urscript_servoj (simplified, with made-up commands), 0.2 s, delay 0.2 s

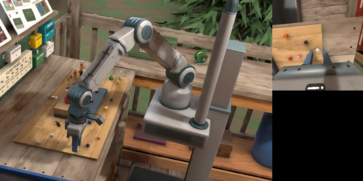R joints -48 46 16 84 -14 52 63, 367 504 37, 0 0 -100, -9 100 0, 30. Torso joints 519. Base. Camera 0 1448 865, 16 -86 -48, -96 -25 14
servoj([-0.8454, 0.7983, 0.2750, 1.4722, -0.2447, 0.9048, 1.1009])
rq_move(185)
set_torso([0.519])
set_base([0.000, 0.000, 0.0000])

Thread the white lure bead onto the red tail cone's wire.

servoj([-0.8486, 0.8145, 0.2697, 1.4785, -0.2484, 0.8827, 1.1036])
set_base([0.000, 0.000, -0.0004])
